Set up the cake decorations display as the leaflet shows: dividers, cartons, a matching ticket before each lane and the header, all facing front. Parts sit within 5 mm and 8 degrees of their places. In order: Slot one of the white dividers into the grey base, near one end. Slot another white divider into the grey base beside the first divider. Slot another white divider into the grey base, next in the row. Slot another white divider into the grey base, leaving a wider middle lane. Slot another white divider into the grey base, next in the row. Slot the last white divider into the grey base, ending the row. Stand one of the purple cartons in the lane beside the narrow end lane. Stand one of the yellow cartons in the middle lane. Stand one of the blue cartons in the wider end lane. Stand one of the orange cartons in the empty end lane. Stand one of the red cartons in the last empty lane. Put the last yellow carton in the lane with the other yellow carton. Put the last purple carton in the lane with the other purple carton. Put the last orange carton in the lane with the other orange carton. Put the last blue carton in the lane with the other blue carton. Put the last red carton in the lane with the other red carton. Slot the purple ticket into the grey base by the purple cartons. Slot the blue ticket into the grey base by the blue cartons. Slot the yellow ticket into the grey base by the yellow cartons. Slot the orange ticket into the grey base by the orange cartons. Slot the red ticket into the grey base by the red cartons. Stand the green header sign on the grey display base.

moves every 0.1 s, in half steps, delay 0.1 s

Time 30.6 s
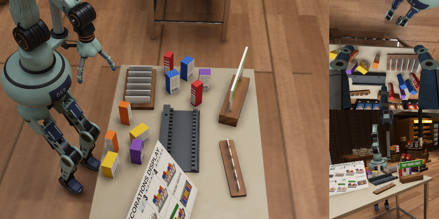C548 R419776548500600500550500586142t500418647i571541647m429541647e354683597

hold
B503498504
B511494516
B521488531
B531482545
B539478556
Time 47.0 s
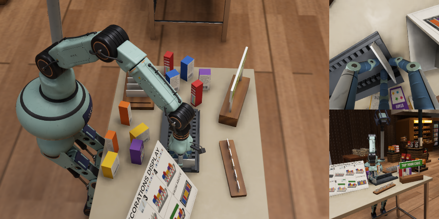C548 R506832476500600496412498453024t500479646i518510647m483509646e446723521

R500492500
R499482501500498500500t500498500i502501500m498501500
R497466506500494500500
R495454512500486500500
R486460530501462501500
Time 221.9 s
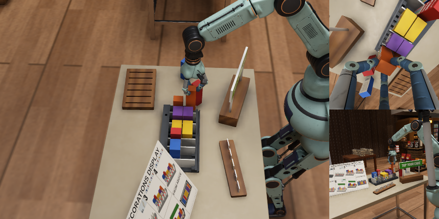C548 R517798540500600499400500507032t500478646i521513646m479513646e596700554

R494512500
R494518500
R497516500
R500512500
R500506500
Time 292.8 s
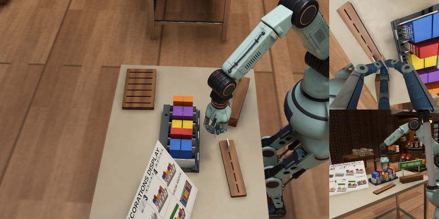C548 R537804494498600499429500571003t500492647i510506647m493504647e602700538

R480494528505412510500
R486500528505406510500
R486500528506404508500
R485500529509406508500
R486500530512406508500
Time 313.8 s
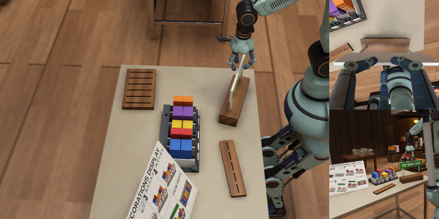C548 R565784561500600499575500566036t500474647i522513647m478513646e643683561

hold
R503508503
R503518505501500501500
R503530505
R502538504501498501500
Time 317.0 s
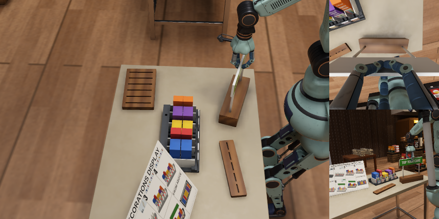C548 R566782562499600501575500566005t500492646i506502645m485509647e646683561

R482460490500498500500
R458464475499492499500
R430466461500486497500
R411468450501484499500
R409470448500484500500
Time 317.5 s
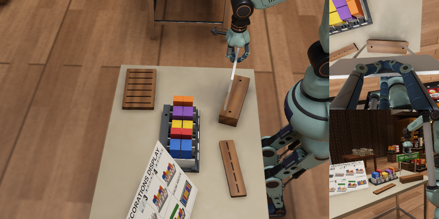C548 R554771556500600501570499572004t500493646i506502645m486509647e635684561

R431476460497488500500
R456484474497492500500
R479492487
hold
hold
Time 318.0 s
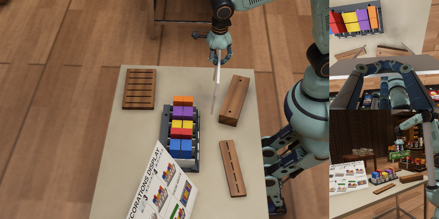C548 R541767548501600500564499577004t500493646i506502645m486509647e625686559

hold
hold
B503505500
B509513501
B515521501
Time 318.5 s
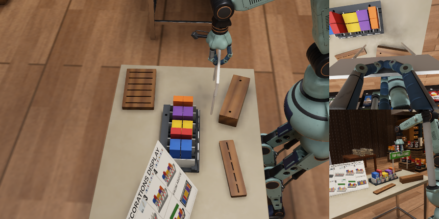C548 R541767548500600500564500577004t500493646i506502645m486509647e625686558

B518525501
R497502497 B518525502
B514521502
B509514501
R503498503
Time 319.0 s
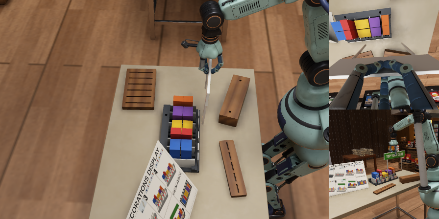C548 R531767534501600500563499578004t500493646i506502645m486509647e615686547

hold
hold
hold
hold
hold
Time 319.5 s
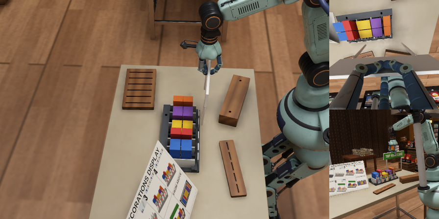C548 R530767534500600500563500578004t500493646i506502645m486509647e614686546

Rm519486488
hold
hold
R486494512
R469486526500498500500
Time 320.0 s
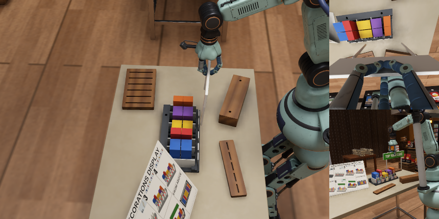C548 R530767534500600500563500578004t500493646i506502645m486509647e614686545

R443480537500496500500
R421478537500496500500
R403484510500494500500
R394492477500494500500
R390500455501494501500
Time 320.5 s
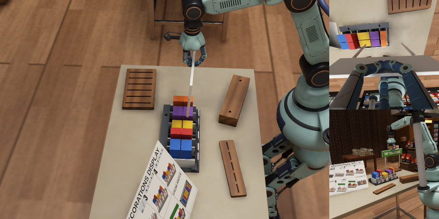C548 R513762540501600500560500580004t500493646i506502645m486508647e599692546

R394504445501494501500
R412520437500496500500
R437540433500496500500
R469560427500494500500
R493574427499494501500
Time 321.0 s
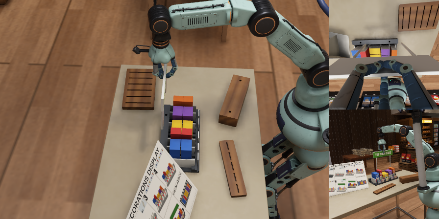C548 R488766526502600501557498582004t500493646i506502645m486508647e572712538

R503562443
R504540463500498503500
R503518481
hold
hold
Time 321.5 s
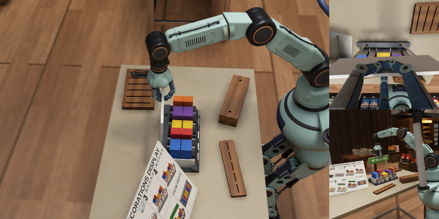C548 R487780512501600501554499584004t500493646i506502645m486508647e571714532

hold
R499502501500502497500
R499504501500502494500
R497506500498504493500
R499508499500506492500
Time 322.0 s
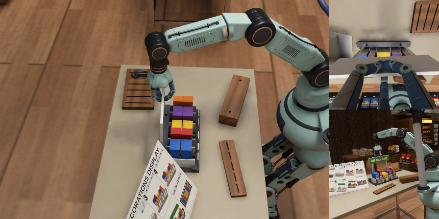C548 R487781512503600500555498584004t500493646i506502645m486508647e569717532

R499508501500504494500
R499506501500502497500
R500502500
hold
hold
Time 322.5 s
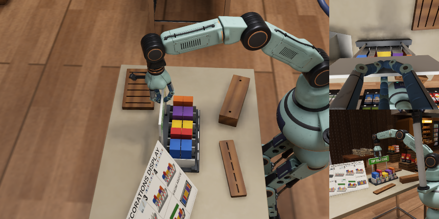C548 R487782512507600500557496582004t500493646i506502645m486508647e567719532

hold
R500500500
R500502500
R500506500
R500510500
R500510500
R500510500
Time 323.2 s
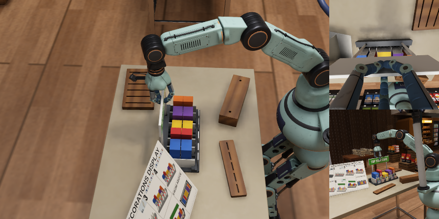C548 R487784512507600500557496582004t500493646i506502645m486508647e567719532

R500506500
R500504500
hold
hold
hold
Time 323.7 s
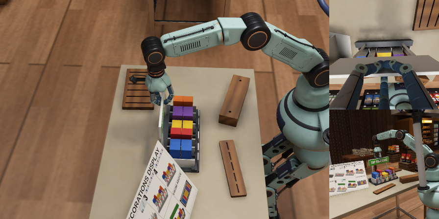C548 R487786512507600500557496582004t500493646i506502645m486508647e567720532

R500504500
R500512500
R500520500
R500526500
R500524500
R500520500
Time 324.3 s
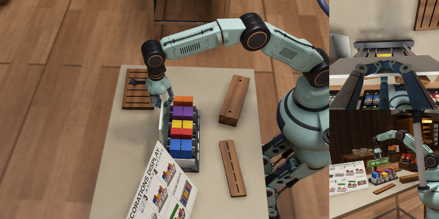C548 R487790512507600500557496582004t500493646i506502645m486508647e567720532

R500512500
R500506500
R500504500
hold
hold
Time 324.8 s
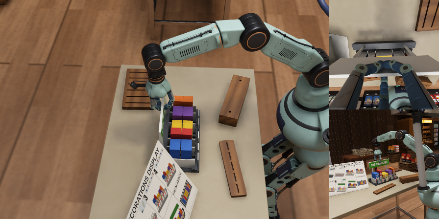C548 R487793512507600500557496582005t500492646i506502645m485508647e566720532

Rt500510494i488494492m515490491
Rt500504499i496498498m505497498
Rt500499500i501501500m499500500
Rt500497500i503502500m497502500
Rt500495500i504503500m496502500
Rt500486500i511507501m490506499
Rt500486500i511507501
Rt500490500i509506502m497502500
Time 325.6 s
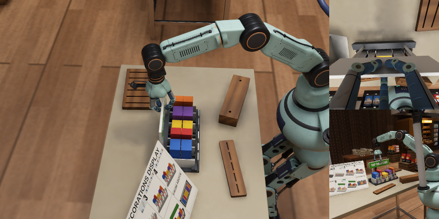C548 R487793512507600500557496582021t500483647i513506645m479512647e566720532

Ri505504501m503499500
hold
Rm503498500
hold
hold
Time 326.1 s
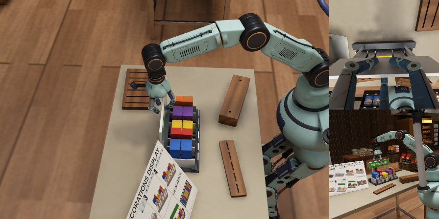C548 R487793512507600500557496582031t500476647i520511647m479512647e566720532

R500494500
R500488500
R500476500
R500466500
R510458501
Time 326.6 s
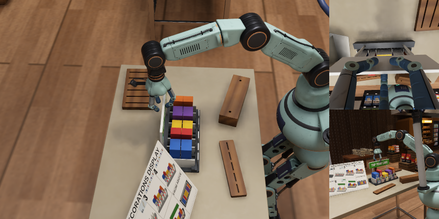C548 R487788512507600500557496582031t500476647i520511647m479512647e567720532

R523454499
R548454497
R571458496
R592468496500500497500
R600482496
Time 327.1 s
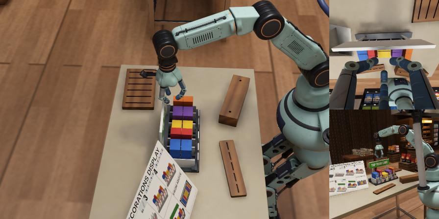C548 R502777512507600500557496582031t500476647i520512647m479512647e581705534

R600492496
R593498495
R572500495
R545498498
R520500499
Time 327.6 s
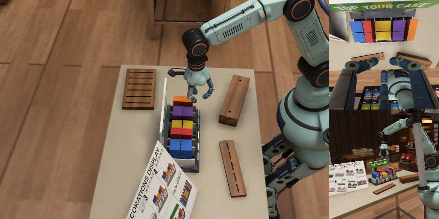C548 R523776511507600500557496582031t500476647i520512647m479512647e597693537

hold
hold
R500500500500500500500
hold
hold
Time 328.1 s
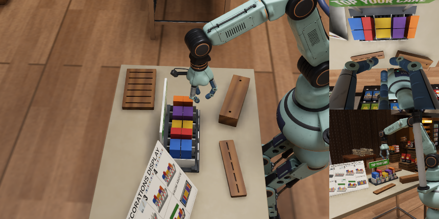C548 R524776510508600500557496582031t500476647i520512647m479512647e599692538

hold
hold
hold
hold
hold
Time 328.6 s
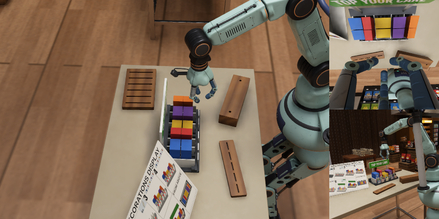C548 R524776510508600500557496582031t500476647i520512647m479512647e599692538

hold
hold
hold
hold
hold
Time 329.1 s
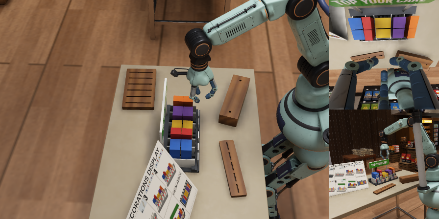C548 R524776510508600500557496582031t500476647i520512647m479512647e599692538

done
